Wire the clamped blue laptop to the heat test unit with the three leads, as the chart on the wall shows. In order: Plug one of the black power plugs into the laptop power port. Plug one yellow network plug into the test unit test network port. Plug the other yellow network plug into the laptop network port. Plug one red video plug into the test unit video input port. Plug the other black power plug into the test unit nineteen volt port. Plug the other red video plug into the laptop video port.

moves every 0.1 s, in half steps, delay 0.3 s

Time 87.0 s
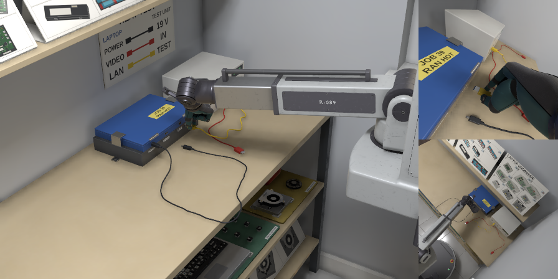C530 R481748702479597514554500584000t516535621i516558621m507533570r492529564l483531556e503697661

R490500507
R482500513
R482500513
R486500511
R489500508
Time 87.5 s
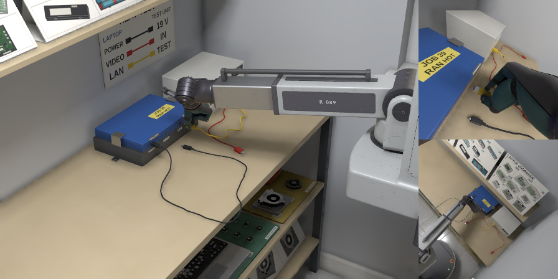C530 R480748703478597514554500584000t516535621i516558621m507533570r492529564l483531556e502697662

R492500509
hold
hold
hold
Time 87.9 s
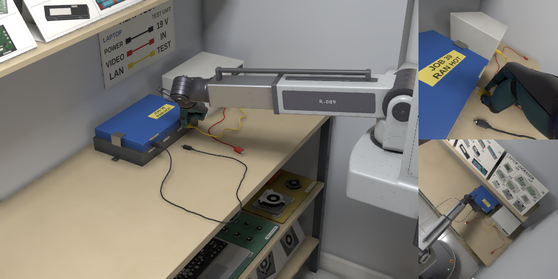C530 R477748705478597514554500584000t516535621i516558621m507533570r492529564l483531556e499697664

R495502504
R491502504
R489502506
R489502506
R492502506
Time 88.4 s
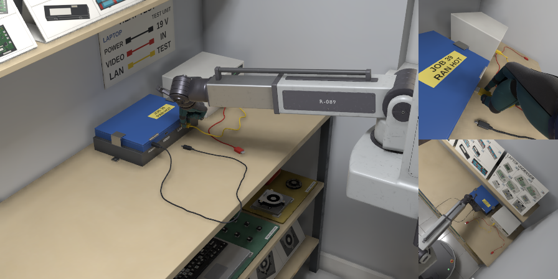C530 R476748706478597514554500584000t515535621i516558622m507533570r492529564l483531556e498697664

hold
R491502504
hold
R491502504
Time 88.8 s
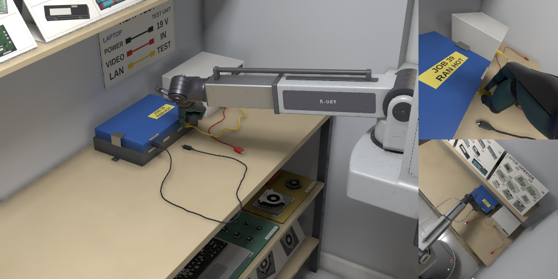C530 R475748706479597514554500584000t514535621i516558622m507533570r492529564l483531556e497697665

hold
R491502504
hold
hold
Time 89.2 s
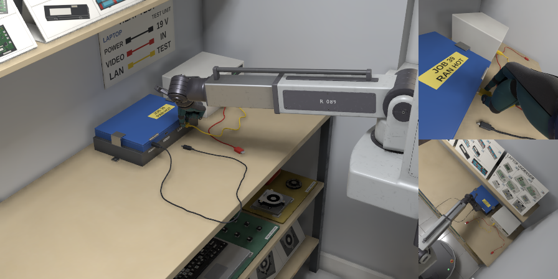C530 R475748707479597514554500584000t514536621i516559622m507533570r492529564l483531556e496697665

R491504504
R489504506
R489502506
R489502506
R488502507
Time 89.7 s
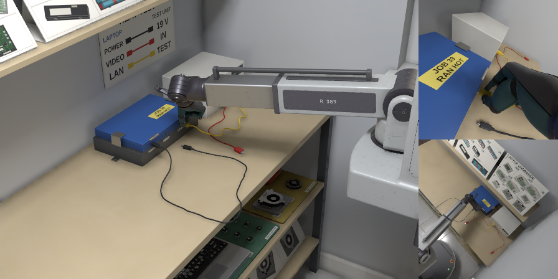C530 R475748707479597514555500584000t513536621i516559622m507533570r492529564l483531556e496697665

hold
Rt512534481
Rt508534481i508463480
hold
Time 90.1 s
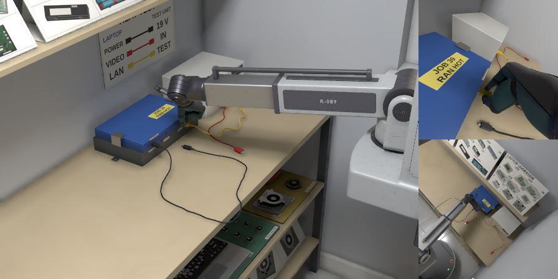C530 R475748707479597514555500584000t512536620i516559622m507533570r492529564l483531556e496697666

hold
R492506503504498509500
R494508502513498520500
R494508502513500520500
R491508502
R488504504498498497500
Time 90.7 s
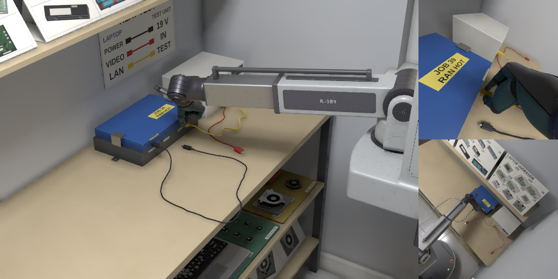C530 R475748707476596515555500584000t510536620i516559622m507533570r492529564l483531556e497697665

R485500506490498483500
R486496508484498475500
R486494508481498472500t511533482
R488496507486498478500
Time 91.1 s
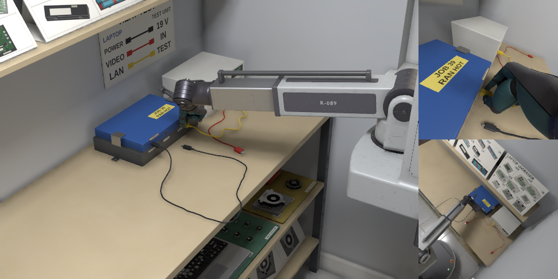C530 R475748707470593519555501584000t510537620i516559622m507533570r492529564l483531556e500699663

R491498504494498489500
R492500503502498503500
R496504501512498519500
R496504501513498520500
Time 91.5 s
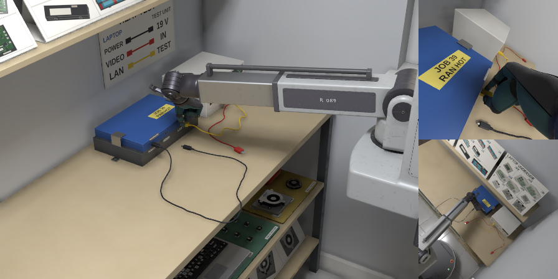C530 R474747707488599508555500584000t510536620i516559622m507533570r492529564l483531556e491695669

R494504502507498512500
hold
hold
hold
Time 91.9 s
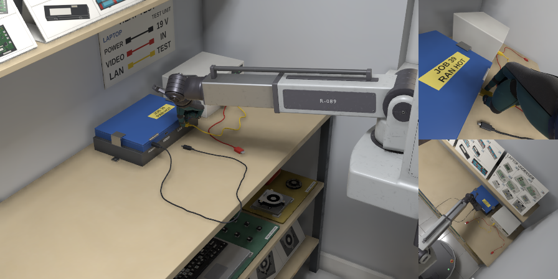C530 R474748707480597513554500584000t511536620i516559622m507533570r492529564l483531556e495697666

R488502504
R487502502
R485502504
R484502502t512533482
R487502502t510533482
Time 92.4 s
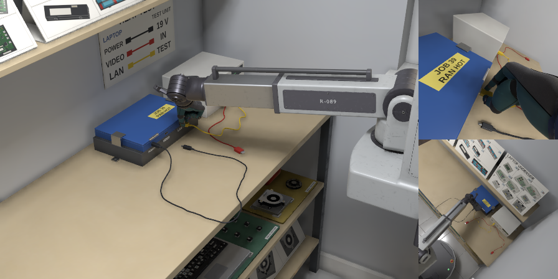C530 R474748707478597514555500584000t510536620i516559622m507533570r492529564l483531556e496697666

hold
hold
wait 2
R497502502500500500500
R496502501
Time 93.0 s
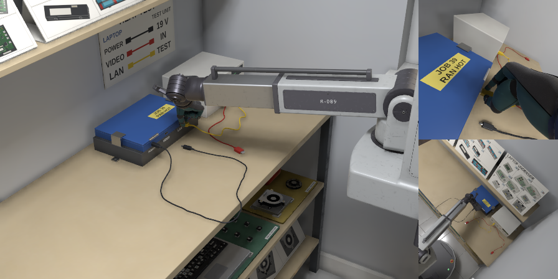C530 R474747707478597514555500584000t509538620i516560622m507533570r492529564l483531556e495697666

R496502501500498500500
R497502500
R498502501
hold
R497502500
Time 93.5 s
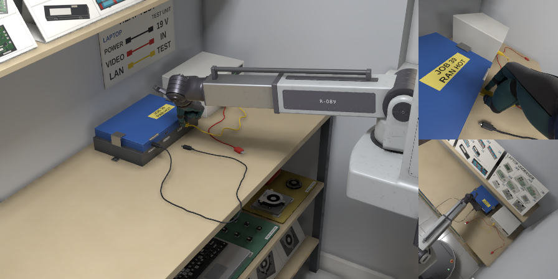C530 R474747707479597514555500584000t510537620i516560622m507533570r492529564l483531556e495697666

hold
R500500503500500500500
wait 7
Rt508532482i507464482
Rt504517493i503482494r500500499
R498502501t500499500i499500500r500500499l499500500
Ri500501500r499500500l499500500
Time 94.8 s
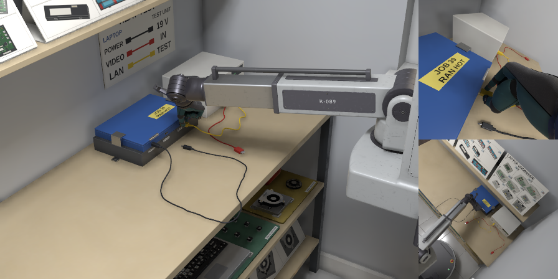C530 R474748707479597514555500584000t510537620i516560622m507533570r493529564l483531556e496697666

Rr499500500l501500500
Rt501500500r500500501l501500500
Rt501499500i500501500r501500500
Rt501494500i499504501m500500502r500500501l500500502
Rt503489501i499509501m500500506r499501505l500501505
Rt503491501m500500509r499500506l500500505
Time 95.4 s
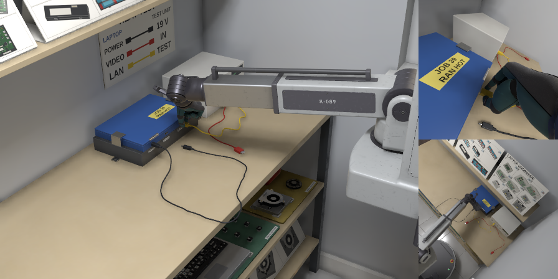C530 R474748707479597514555500584000t510535621i516562622m507533570r492529564l483531556e496697665

Rt503496501i500504500m500502507l500501509
Rm500501505r500500506l500500505
Rm500501503l500500506
Rt501500500m500501503r500501503l500501506
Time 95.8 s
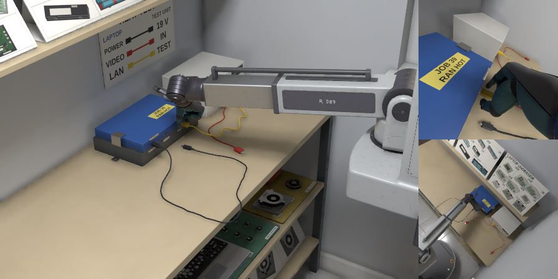C530 R474748707479597514555500584012t513525622i515570623m507533577r492529570l482531561e496697665

Rm500501503r500501503l500501504
R502500499503500508500m499501503
R503502498509500516500m499501503r499501502l500501502
R508504497514500522500m500501503
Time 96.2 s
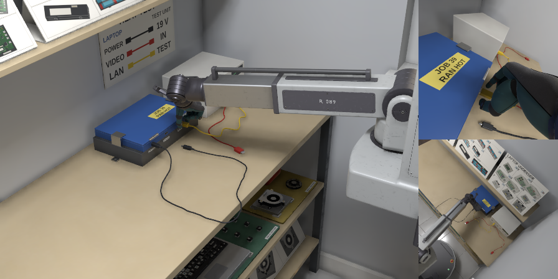C530 R474748707479597514555500584012t514525622i515570623m507535582r492530576l482531569e496697665

R508506497516502525500
R506504495518502527500
R506504495518502527500l501500500
R506506495516502525500
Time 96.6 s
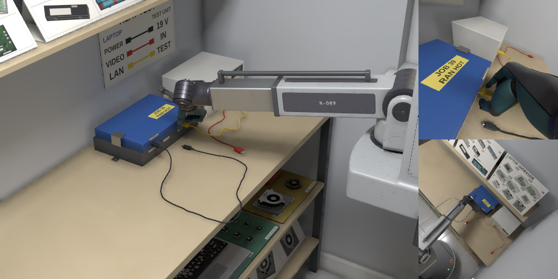C530 R475748706467592521555500584013t515525622i515570623m506536586r491531578l481532571e501699662

R505506496515502524500
R503504498512502516500
hold
hold
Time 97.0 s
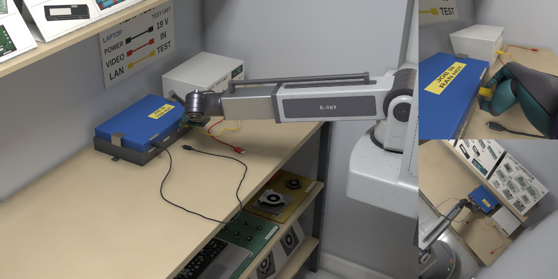C530 R475749706451580533556500583013t515525622i515570623m507536586r491531578l482532571e509705656

Ri499502500
R504502502t500504500i499499500
R507500502t500505500i500497500
R505500504t500505500
R502500503t500504500i500496500
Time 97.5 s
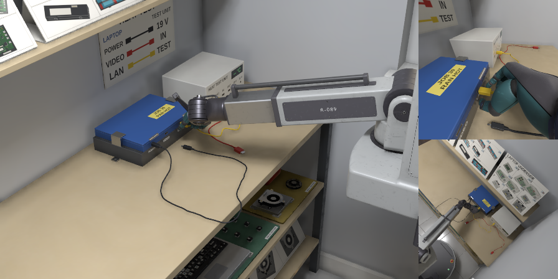C530 R475749705447576537557500582013t515525622i515571623m507536586r491531578l482532570e511707654

Rt500504500i500497500
Rt500504500i500496500
Rt500504500i501496499
Rt500504500i501495499
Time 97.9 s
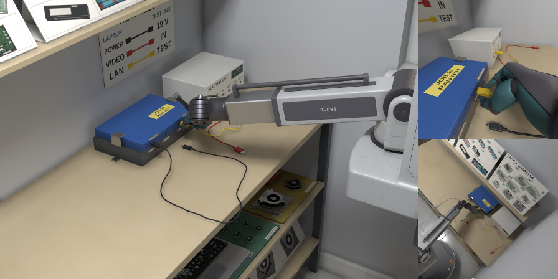C530 R476749705447576537557500582006t515530622i515567623m507536586r491531578l482532570e512707654

Rt500504500i500499500
Rt501505498r500500499
Rt502519491i502485495m500499497r500499496l501500497
Rt504530483i505470488m500498496l502499496
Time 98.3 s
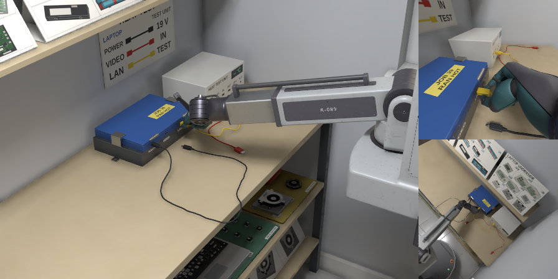C530 R476749705447576537557500582000t515535622i516563622m507536586r491531578l482532570e512707654

Rt505532481i506467485m500498496r500499496
Ri506467485m500498496r500499496l502500496
Rm500498496r500499496l501499496
Rm500499496r500499496l501499496
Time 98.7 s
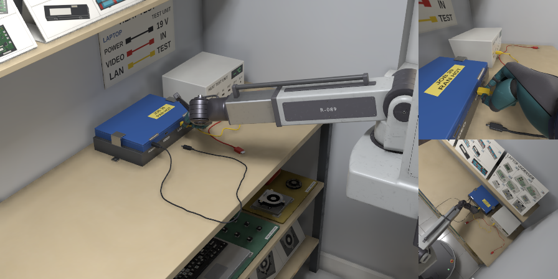C530 R476749705447576537557500582000t515538621i516562622m507535584r491531576l482532568e512707654

Rm500499496r500499496l501500496
R500500503m500499496r500499496l501500496
R492500506m500499496r500499496
R484502509m500499496r500500496l500500498
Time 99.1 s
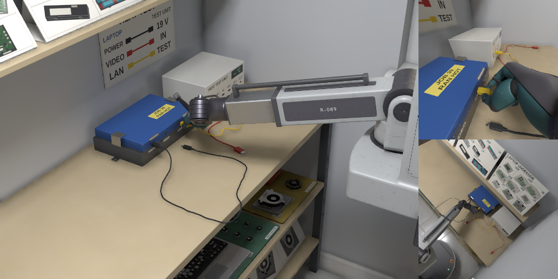C530 R476749705447576537557500582000t515538621i516562622m507533579r491529571l483530562e512707654

R478504511t506530483m500499496r500500496l500501498
R480504510
R486504508t509530482m500500497r500500497
hold
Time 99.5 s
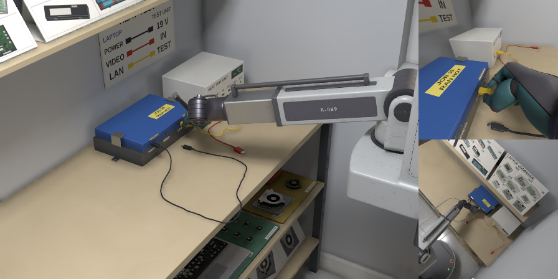C530 R475749706447577537557500582000t512540620i516562622m507532575r492528567l483531558e511707655

Rm500500497r500501497
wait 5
R488504507
R489506506504498509500
R488508504513498520500
R488510504514498522500
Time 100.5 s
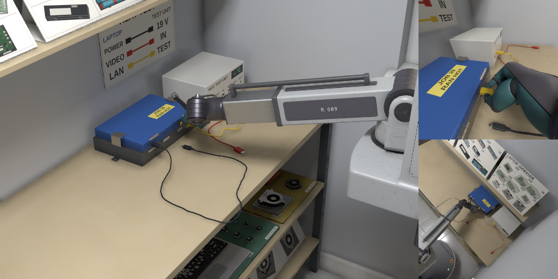C530 R475749706447577537558500582000t510541619i516563622m507532570r492529564l483532556e510707655

R488508504
R488504507498498497500
R484498509488498481500
R484494509482498473500
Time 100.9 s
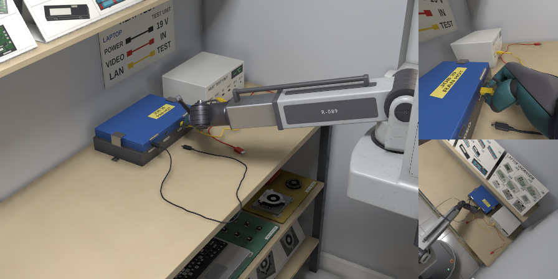C530 R475749706440568542558501582000t510541619i515564622m507532570r492529564l483532556e513711653

R484492509480498470500
R486494508485498476500
R489496506493498488500
R491500504502498503500
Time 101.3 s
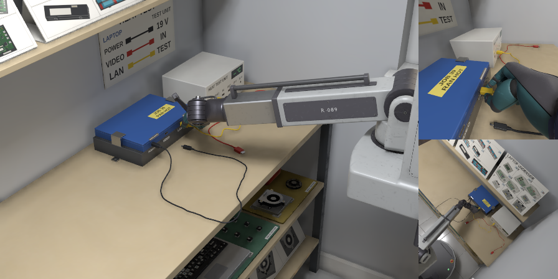C530 R474749706448577537558500582000t510541619i515564622m507532570r492529564l483532556e509707655

R492506503513498520500
R492506503514496522500
R491504504507496512500
hold
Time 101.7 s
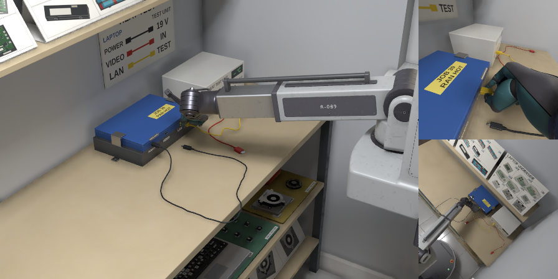C530 R474748706456584532558500581000t510541619i515564622m507532570r492529564l483532556e506704657

R489504506501498502500
hold
hold
R489504506504498505500
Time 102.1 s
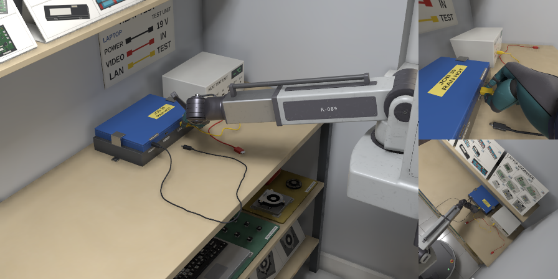C530 R474749706447577537557500582000t510541619i515564622m507532570r492529564l483532556e510707655

R488508504508498514500
R488510504513498520500t510528484
R486510505514498522500
R485510504510498517500
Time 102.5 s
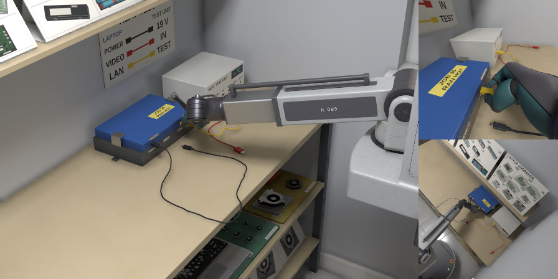C530 R474749706446575538558500582000t510541619i515564622m507532570r492529564l483532556e510708654

hold
R485504506499498498500
R485500506493498488500
R483498508488496481500
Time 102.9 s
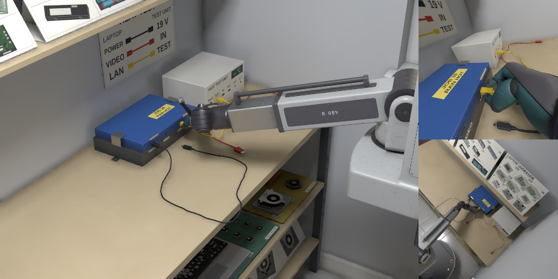C530 R474749706437564544558501582000t510542618i515564622m507532570r492529564l483532556e514713652

R483496508486496481500
R485496506486498481500
R485494506487498480500
R485494506486498478500
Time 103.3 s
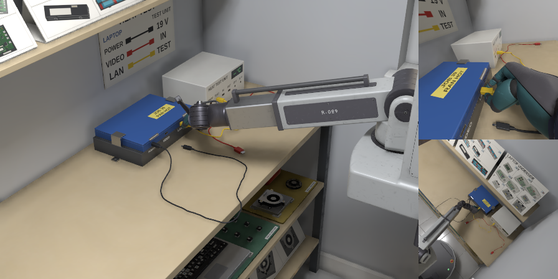C530 R474749706442571541558500582000t510542618i515565622m507532570r492529564l483532556e512710653

R486494508486498478500
R488494507490496483500t510529483
hold
R489498506501498504500
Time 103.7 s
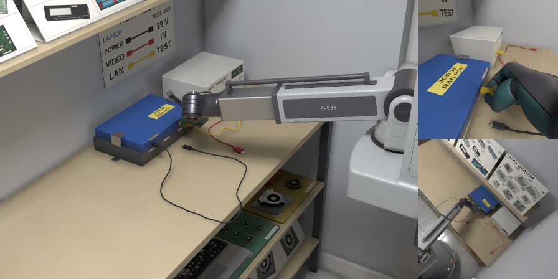C530 R474748706454583533558500581000t510541619i515564622m507532570r492529564l483532556e506704657

R491502504508498514500
R491504502513498520500
R490506503514498522500
R489506506510498517500
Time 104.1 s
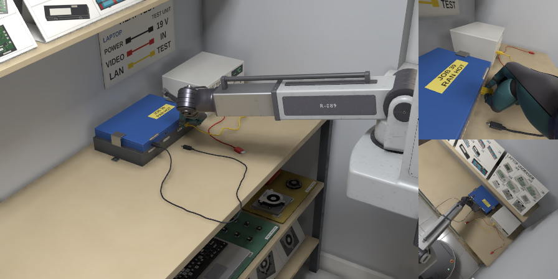C530 R473748706459587529558500582000t509541619i515564622m507532570r492529564l483532556e503702658

R489506506507496510500
R489504506502496503500
hold
hold
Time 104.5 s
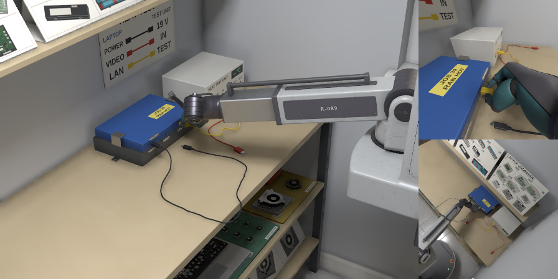C530 R473749706449578537558500581000t509542619i515564622m507532570r492529564l483532556e508707655

R489504506505498506500
R489508506512498519500
R489508506508498514500
R486500508495498494500
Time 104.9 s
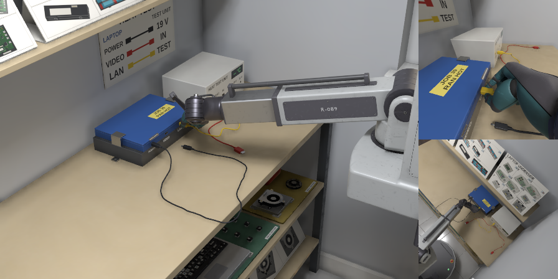C530 R474749706448577537558500582000t509542619i515564622m507532570r492529564l483532556e509707655

R484496509486498478500
R484494509484498475500
hold
R491502504505496506500
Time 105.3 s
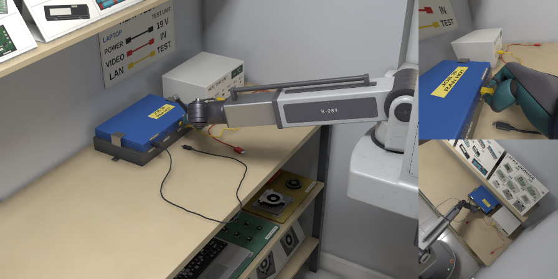C530 R473749706445573539558500581000t509542619i515564622m507532570r492529564l483532556e510709654

R492506503510496517500
hold
R489502506502498503500
R489502506
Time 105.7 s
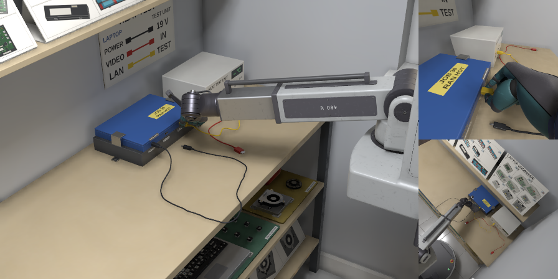C530 R473749706451580535558500582000t509542619i515564622m507532570r492529564l483532556e507706656

hold
R498502501500500500500t505515493i503481494r500500499
R497502502500498500500t500499500i500499500r500501500l501500500
R497502502i500501500r499500500l499500500
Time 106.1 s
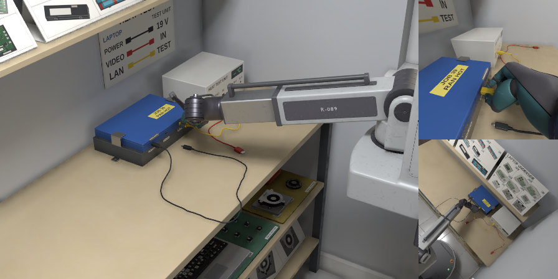C530 R473749706448577537558500582000t509542619i515564622m507532570r492529564l483532556e508707655

R502500499r500500499l499500500
R509492496t501500500i501500500l500500501
R521478492t500499500i500501500m500500501r500500501
R539464488t501494500i500504500m500500502l501500502
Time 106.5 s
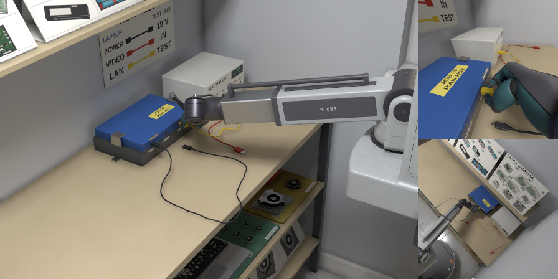C530 R473749706447577537557500582000t509540619i515567623m507532570r492529564l483531556e509707655

R557454489499498498500t503484502i499510500m500501507r500501507l501499506
R576458498496500495500t504483502i499510500m500501506r500501507l500499507
R592472513495500494500t504488502m500503511r500501506l500500506
R596484531494500492500i500502500r499502504
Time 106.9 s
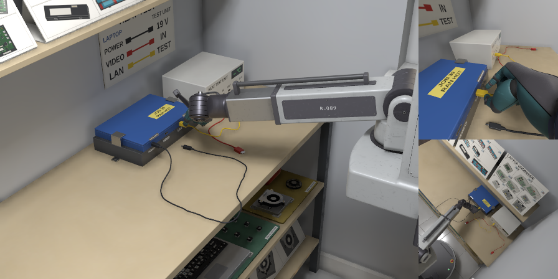C530 R478744704447577537557500582000t509538619i516569623m507532571r492529565l483531557e514703653

R595492549494500492500i500499500m499502507r499501503l500501502
R589496561494500492500t501499500i500498500r500501503l500501502
R586498568494500489500i500497500m500501503r500500502l500501502
R583498570494502489500m500501502r500500503l500501506
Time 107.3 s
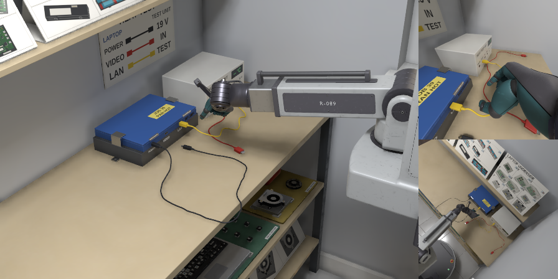C530 R497738706450580534557500582020t514521621i515578623m507535582r492531573l482531564e531696655

R581500571496502491500
R580500570497500492500l500501502
R583500570496500491500l500500501
R584500572496502491500l500500501
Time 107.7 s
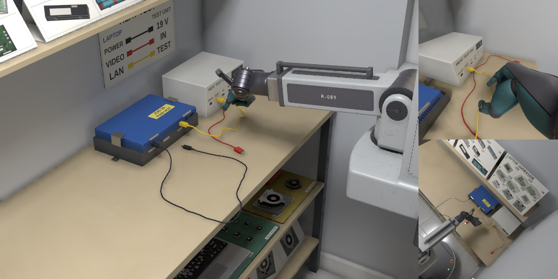C530 R516737719456585530556500583020t515521621i515576623m506536586r491531577l482532567e546693666

R583500570495502494500
R582500566496500495500
R585500566498500494500
R585500566
